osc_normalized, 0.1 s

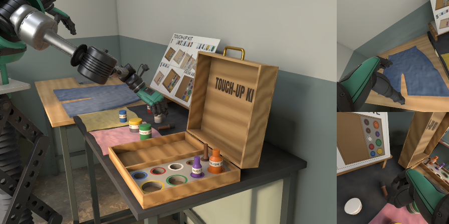R 488 -359 72, 29 2 -96, 14 -99 2, 17, tips 15 24 124, 15 69 126, 6 44 74, -10 40 66, -21 39 60. L 479 287 383, 0 0 -100, -100 1 0, 96, tips 15 12 123, 21 -106 124, 4 -106 125, -13 -107 122, -28 -104 102. Base. Camera -451 -1261 509, 70 64 -31, 66 -75 -3

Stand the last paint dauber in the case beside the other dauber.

[-0.001, 0.001, -0.005, 0.001, -0.017, -0.097, 0.64, 0.000, 0.000, 0.000, 0.000, 0.000, 0.000, 0.000, 0.000, 0.000, 0.000, 0.000, 0.000, 0.000, 0.000, 0.000, 0.000, 0.000, 0.000, 0.000, 0.000, 0.000, -1.00, 0.000, 0.000, 0.000, 0.000, 0.000, 0.000, 0.000, 0.000, 0.000, 0.000, 0.000, 0.000, 0.000, 0.000, 0.000, 0.000, 0.000, 0.000]
